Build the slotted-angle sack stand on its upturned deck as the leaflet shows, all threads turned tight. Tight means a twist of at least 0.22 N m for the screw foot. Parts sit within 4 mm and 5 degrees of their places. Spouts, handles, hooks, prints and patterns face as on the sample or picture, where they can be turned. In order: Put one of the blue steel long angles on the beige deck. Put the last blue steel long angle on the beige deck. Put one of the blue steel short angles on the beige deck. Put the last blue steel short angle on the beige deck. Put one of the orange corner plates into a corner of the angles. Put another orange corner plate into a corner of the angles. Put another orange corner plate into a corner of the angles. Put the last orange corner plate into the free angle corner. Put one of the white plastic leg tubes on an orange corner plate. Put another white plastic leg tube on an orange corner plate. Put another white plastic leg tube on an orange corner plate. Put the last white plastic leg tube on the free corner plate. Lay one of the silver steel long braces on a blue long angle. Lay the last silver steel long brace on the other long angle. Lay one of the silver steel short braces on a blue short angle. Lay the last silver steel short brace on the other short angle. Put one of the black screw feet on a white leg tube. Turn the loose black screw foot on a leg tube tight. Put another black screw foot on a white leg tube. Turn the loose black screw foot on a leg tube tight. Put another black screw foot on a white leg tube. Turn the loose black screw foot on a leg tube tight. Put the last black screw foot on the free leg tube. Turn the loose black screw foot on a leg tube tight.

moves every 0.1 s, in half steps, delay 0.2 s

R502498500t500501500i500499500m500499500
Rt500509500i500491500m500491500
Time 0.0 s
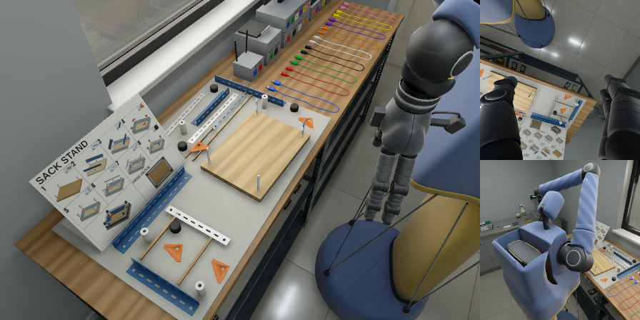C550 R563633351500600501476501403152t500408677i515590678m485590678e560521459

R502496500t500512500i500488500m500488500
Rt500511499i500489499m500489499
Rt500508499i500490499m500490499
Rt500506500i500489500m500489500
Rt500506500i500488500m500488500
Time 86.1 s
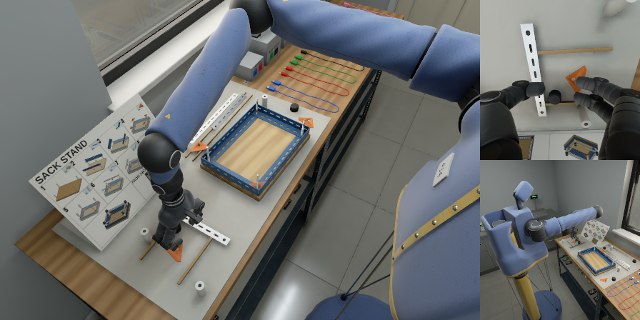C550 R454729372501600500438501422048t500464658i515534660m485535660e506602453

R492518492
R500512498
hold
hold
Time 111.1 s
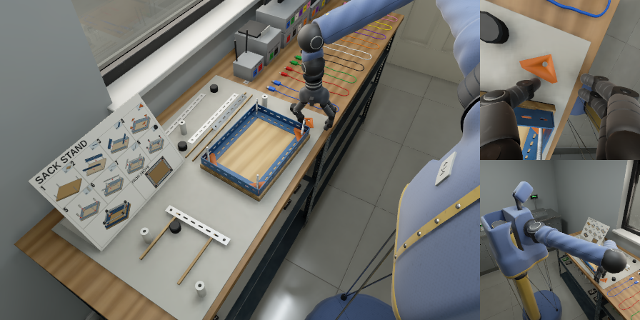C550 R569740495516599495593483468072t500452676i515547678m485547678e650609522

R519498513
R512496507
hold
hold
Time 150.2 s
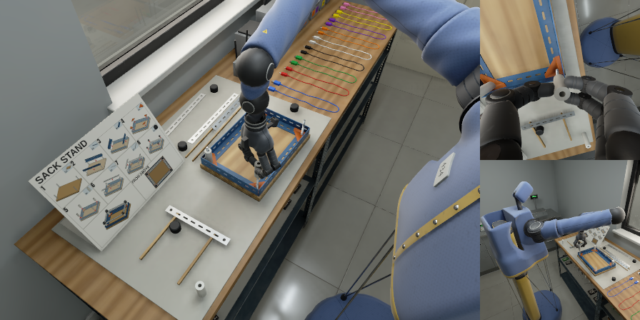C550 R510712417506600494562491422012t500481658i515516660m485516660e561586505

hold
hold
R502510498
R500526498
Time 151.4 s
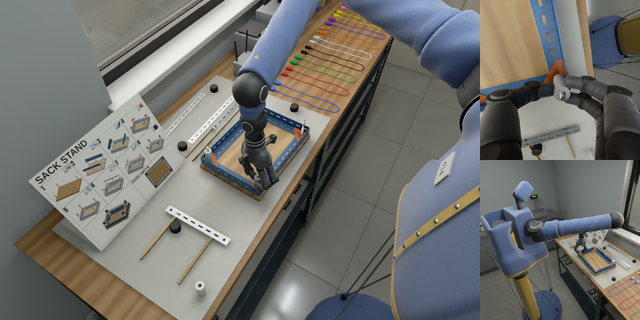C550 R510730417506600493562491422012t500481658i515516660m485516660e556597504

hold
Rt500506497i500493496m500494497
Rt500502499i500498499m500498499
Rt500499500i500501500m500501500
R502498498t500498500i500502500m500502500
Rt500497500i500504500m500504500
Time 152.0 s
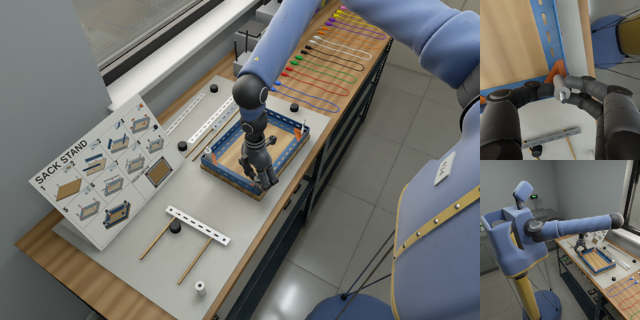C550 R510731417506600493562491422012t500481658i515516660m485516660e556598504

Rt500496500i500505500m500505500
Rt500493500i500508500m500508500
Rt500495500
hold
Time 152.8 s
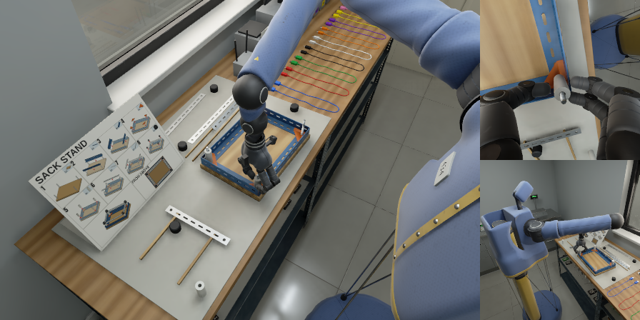C550 R510731417506600493562491422030t500473658i515526660m485526660e557598504

R495454484
R486446467
R470460436e450476467
R457480409e419488445
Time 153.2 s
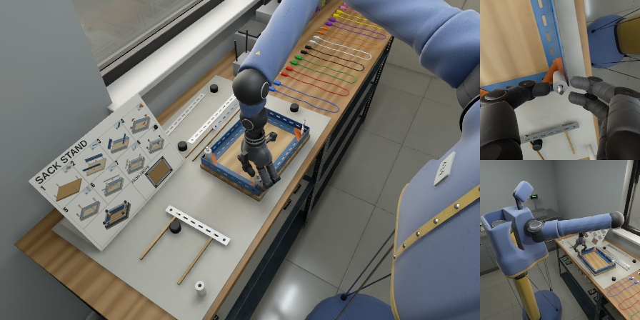C550 R509725416506600493562491422031t500473659i515526660m485526660e557595504

R446494389e398500424
R441498378e395506414
R441500376e399510408
R441498376e409512409
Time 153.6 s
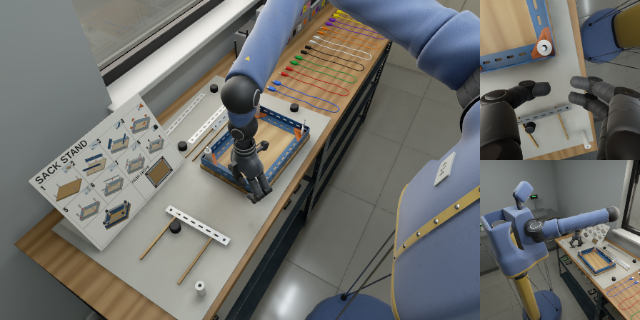C550 R500720398506600494562491422031t500473659i515526660m485526660e539591491

R441498376e415512405
R441498376e422514403
R441496374e426514397
R441498376e434512398
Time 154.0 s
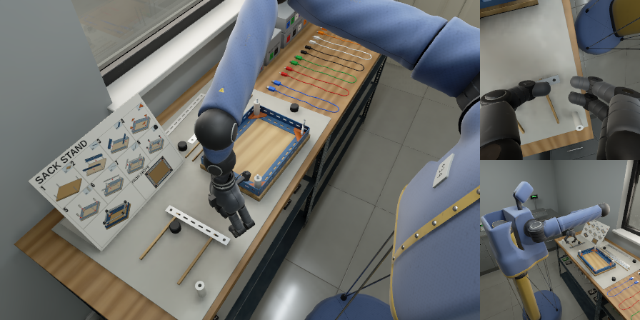C550 R487720371506600494562491422031t500473659i515526660m485526660e518593469

R447500387e445514407
R454500401498498502500e457512415
R464502424
R475506446
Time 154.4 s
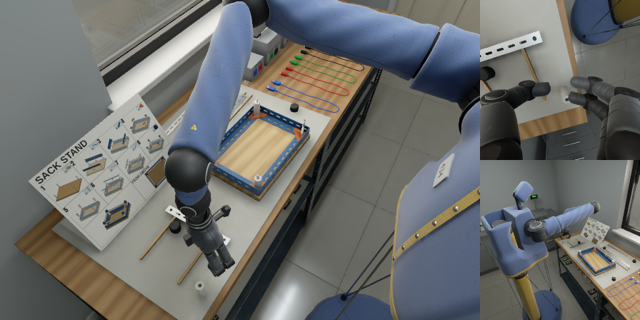C550 R474721345507600494562491422031t500473659i515526660m485526660e502595445

R486514469
R495518488
R500512496
hold
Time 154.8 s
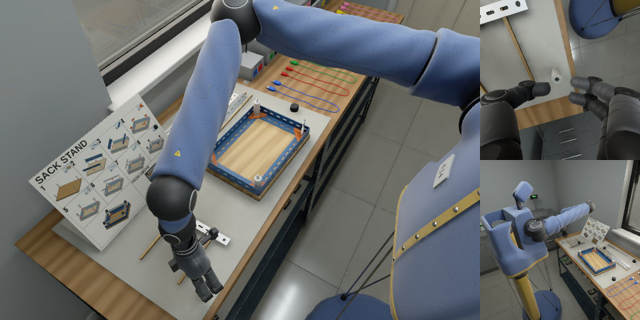C550 R468723333506600493563491423031t500473659i515526660m485526660e497597433

hold
R502514500
R500532502
R500548502
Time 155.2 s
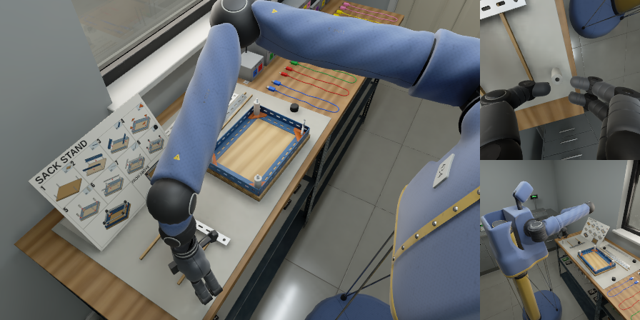C550 R468724332506600493563491423031t500473659i515526660m485526660e497599433

R498554500502500502500t500505500i500496500m500496500
R500546500i500495500m500495500
R502530498t500505500i500495500m500495500e496518498
R502512498t500503500i500495500m500495500
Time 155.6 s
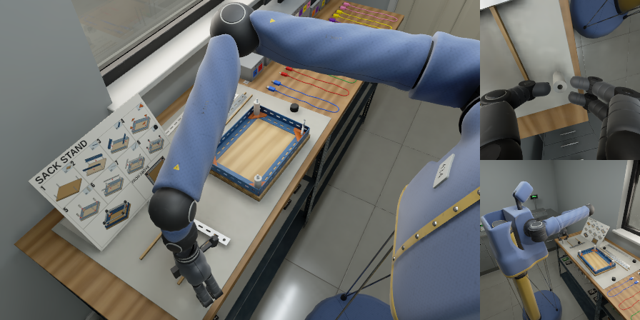C550 R468732333506600493563491423030t500473659i515526660m485526660e496605432

R502502498t500502500i500495500m500495500
Rt500503500i500495500m500495500
Rt500498500i500495500m500495500
Rt500501498i500499499m500499499
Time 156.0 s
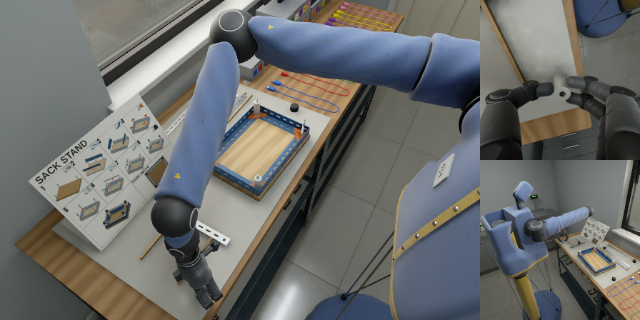C550 R468738333505600494563492423018t500479659i515519660m485519660e496608431

Rt500505497i500497498m500497498
Rt500510495i500495497m500495497
Ri500494497m500494497
Rt500509496i500493497m500492496
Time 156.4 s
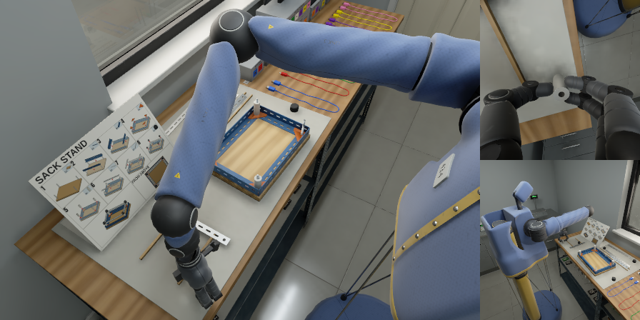C550 R468738333505600494563492423015t500479658i515516660m485517660e496608431

hold
R502496498
R500484498m500491496
R502468498
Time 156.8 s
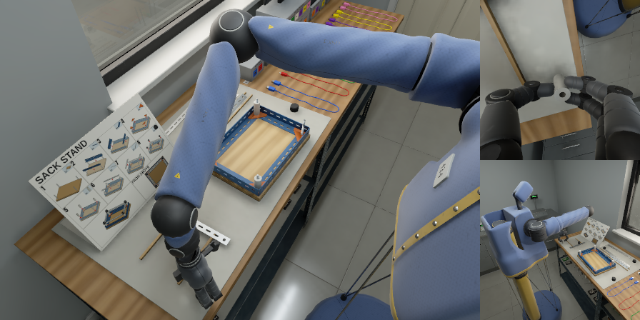C550 R468738333505600494563492423013t500481658i515516660m485517660e496608431

R508446508
R517430523
R531438548e527456556
R548456573e539462580
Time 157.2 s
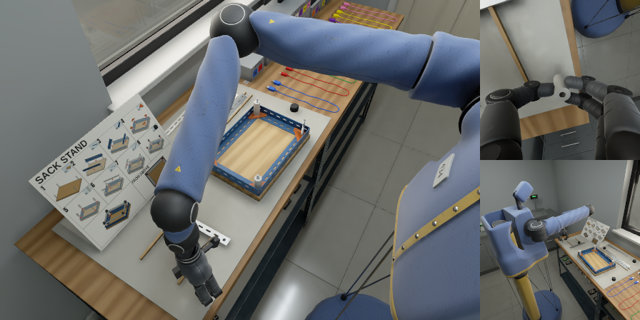C550 R468732334505600494563492422013t500481658i515515660m485517660e497603433

R559470596e552474599
R566474608e562480606
R570478612e572482610
R570478610e578482607
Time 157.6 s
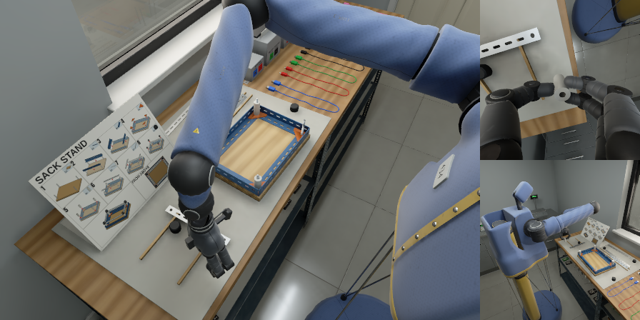C550 R477721350504600494563492422013t500481658i515515660m485517660e505595450

R568478610e586482607
R570478610e594480604
R570478612e602484600
R570478612e609488595
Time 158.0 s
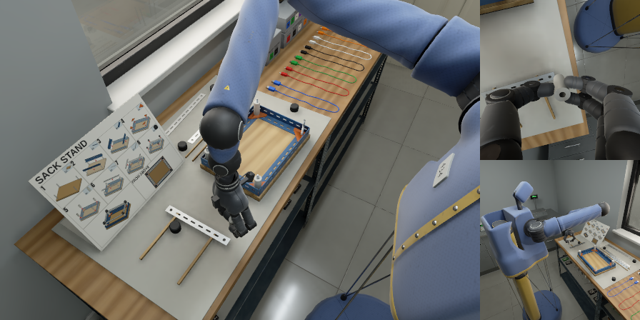C550 R491717372504600493563492423013t500481658i515515660m485517660e522590474

R568476612e617488591
R570478612e625490585
R570478612e635492582
R568476612502502498500e640496574
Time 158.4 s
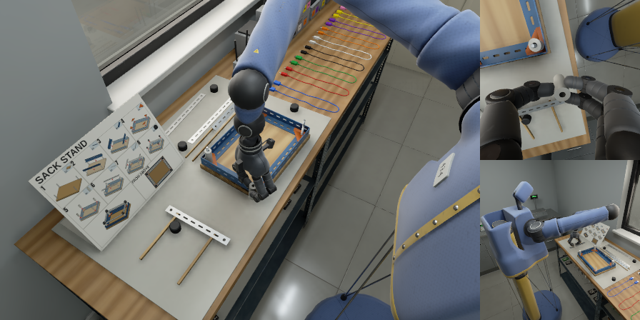C550 R507712400504600493563492423013t500481658i515515660m485517660e546586496

R570476612e646500567
R570476612e651504557
R570478612e659514551
R567478614e658518539
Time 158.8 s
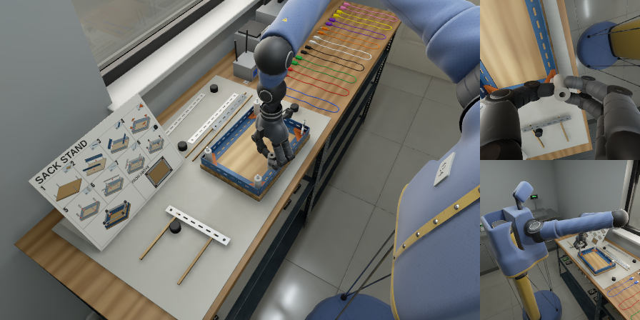C550 R522708425505600493562492422013t500481658i515515660m485517660e577585512

R567476614e659520529
R568476612e657530521
R568476610e648536511
R564480604e630536502
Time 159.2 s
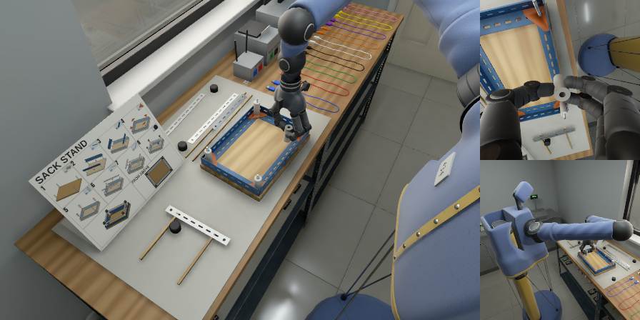C550 R537703450504600493562492422013t500481658i515515660m485517660e613588521

R551488585e602536498
R538496566e570522494
R527514548e544516495
R518536531e528516498
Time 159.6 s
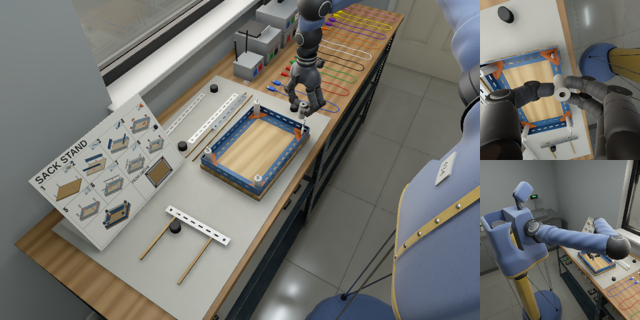C550 R550700472504600493562491422013t500481658i515515660m485517660e642596523

R511544517
R504532504
R502516498
R502504498
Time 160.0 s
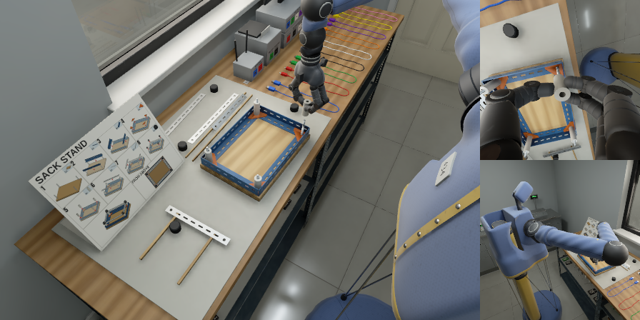C550 R555706480505600493562491422013t500481658i515515660m485517660e648599522

hold
hold
hold
hold
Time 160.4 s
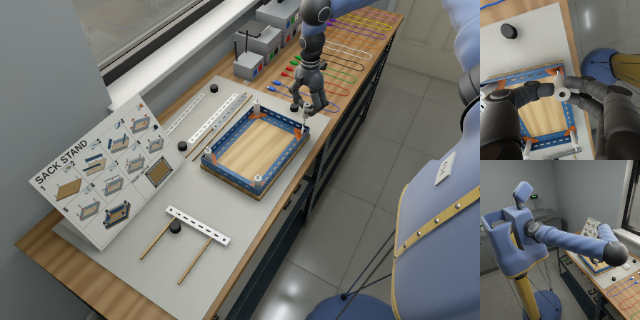C550 R555709480505600494562492422013t500481658i515515660m485517660e648600522

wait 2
R500498494t500508497m500490495
R501502490
R501504490
R500504492
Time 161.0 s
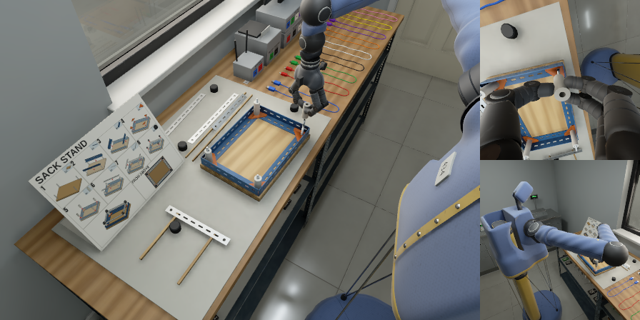C550 R555709480505600494562492422013t500481658i515515660m485516660e648600522

R500504494
R500506496
R502506498
R502506498
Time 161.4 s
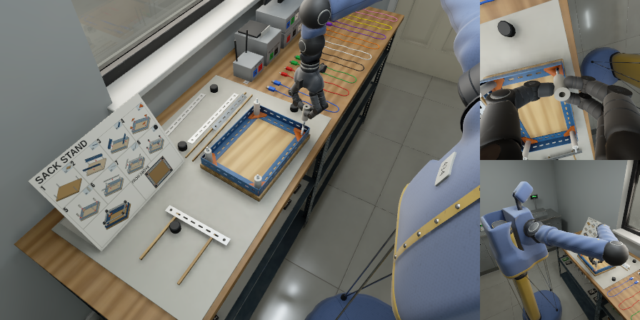C550 R555711479505600494562492422013t500481658i515515660m485516660e647600522

R502506496
R500504496
hold
hold
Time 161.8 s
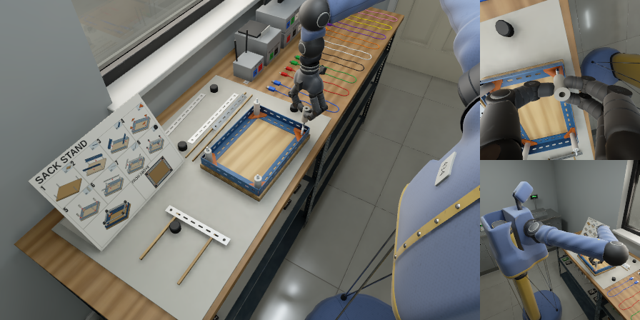C550 R555713479505600494562492422013t500481658i515515660m485516660e646600522

R502510498
R502524498
R502540500
R502550500
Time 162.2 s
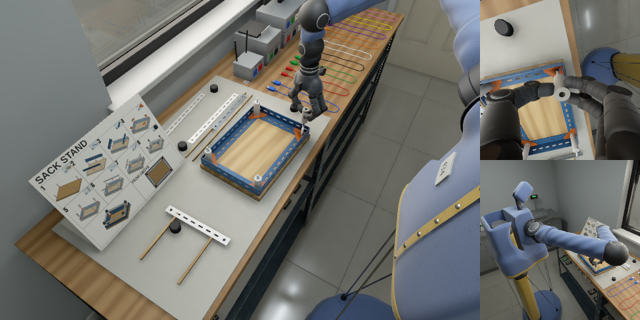C550 R555714479505600494562492422013t500481658i515515660m485516660e646600522

R502552498
R502548498
R502536498
R502520498
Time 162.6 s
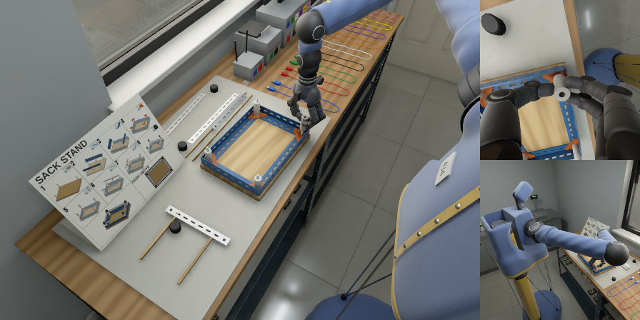C550 R555725479506600494562491422013t500481658i515515660m485516660e643602523

R502508498
hold
hold
hold
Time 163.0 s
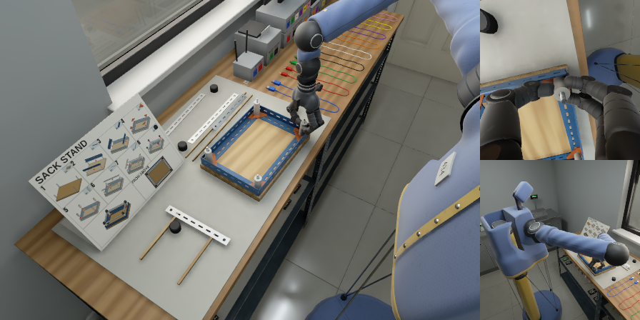C550 R555731479505600494562492422013t500481659i515515660m485516660e642604523

Rt500504498i500497498m500495497
Rt500500499i500499500m500499500
Rt500498500i500502500m500501500
Rt500497500i500503500m500503500
Rt500497500i500504500m500504500
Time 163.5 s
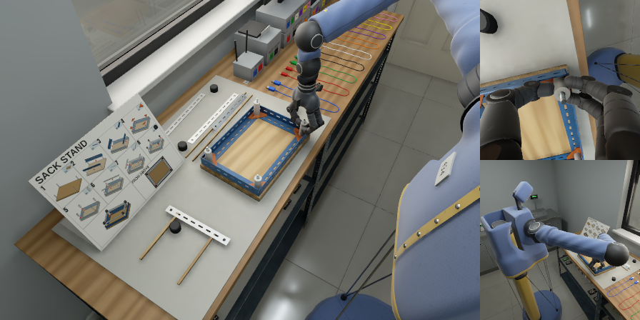C550 R555731479505600494562492422013t500480659i515515660m485516660e642604523

Rt500493500i500509500m500508500
Rt500495500
Rt500497500
Ri500502500
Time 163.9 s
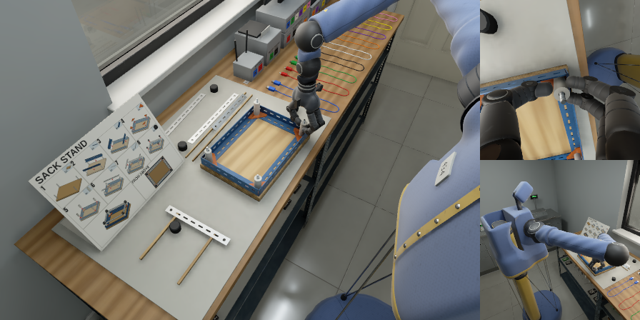C550 R555731479505600494562492422023t500476659i515520660m485521660e642604523

hold
R500488496t500502500i500498500m500498500
R500474496
R494456498t500502500
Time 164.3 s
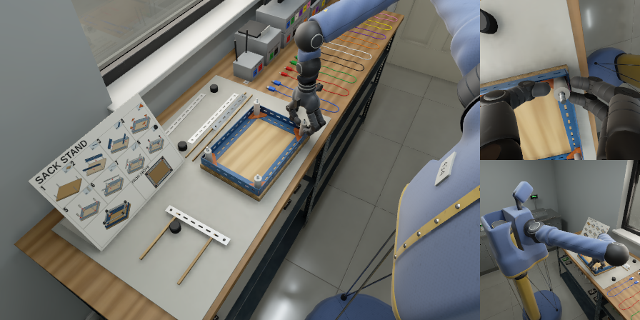C550 R555731479505600494562492422031t500473659i515526660m485525660e642604523

R484438501500498500500
R461440508500496500500
R433460516502494500500
R407484523502490500500
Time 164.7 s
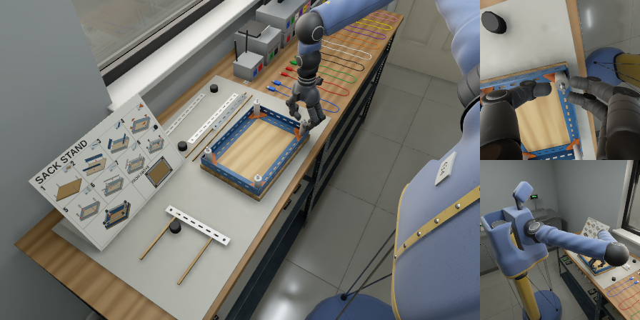C550 R554724480505600494562492422027t500475659i515524660m485524660e643603523

R384502527502488502500e392474500
R372510531502488502500e386476497
R372510531502488504500e382486489
R372512531502486504500e387490485
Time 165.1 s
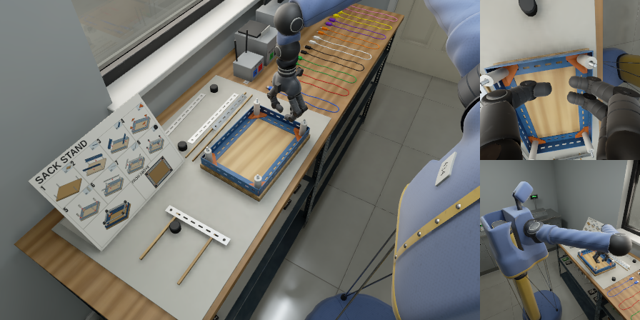C550 R534718485505600495568493427026t500475658i515524660m485524660e625597523

R372512533504486504500e389494481
R370510532504488504500e387496475
R370510532504488504500e386500469
R370510532504488506500e390506466
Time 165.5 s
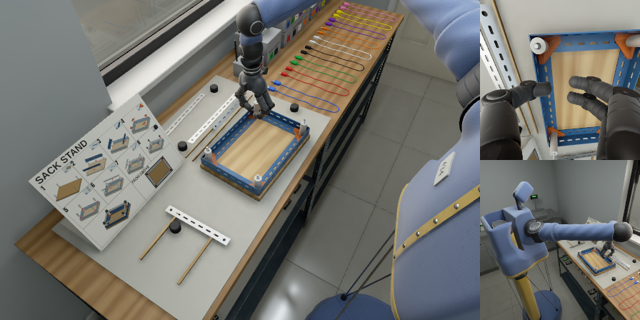C550 R505722492504600496575494434026t500475658i515524660m485524660e598593520

R370512532504486506500e388510459
R370512532504486504500e383516451
R370510532504488504500e381518443
R376510531506488504500
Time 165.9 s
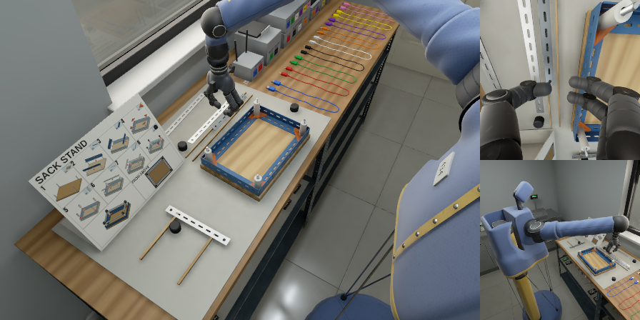C550 R476725500503600497581496441026t500475658i515524660m485524660e573593512

R388508530506488504500
R406510525504490504500
R431512520504494504500
R455514513504496504500
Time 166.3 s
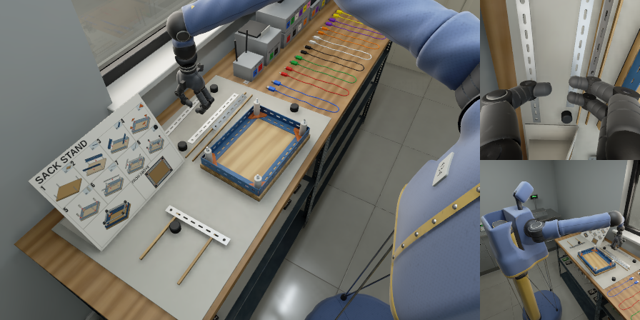C550 R448728506502600498586498449026t500475658i515524660m485523660e548597498

R480518507
R496514502
hold
R502498498
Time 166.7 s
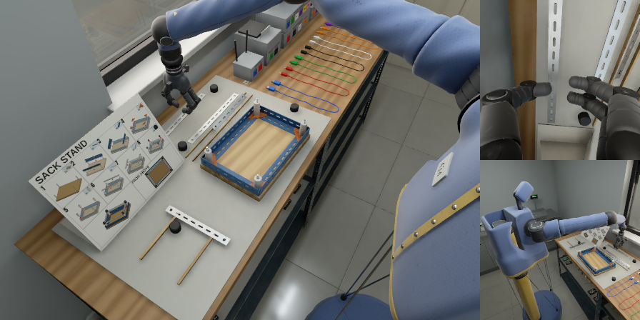C550 R437732510501600499588499452026t500475658i515524660m485523660e537602491

hold
hold
R498506500
R494516506
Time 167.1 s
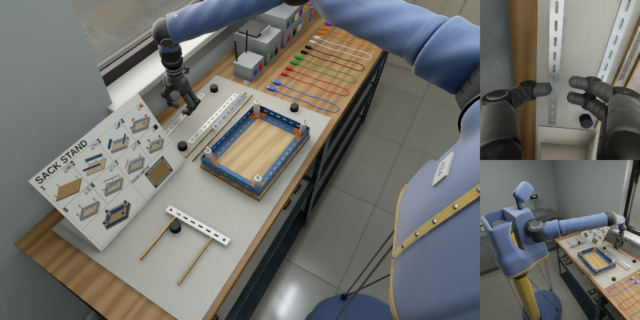C550 R437733510500600500588500452026t500475658i515524660m485523660e537603491

R489530509e471550478
R487540513e468564472
R493546510e471558474
R498542500502500500500e477544479
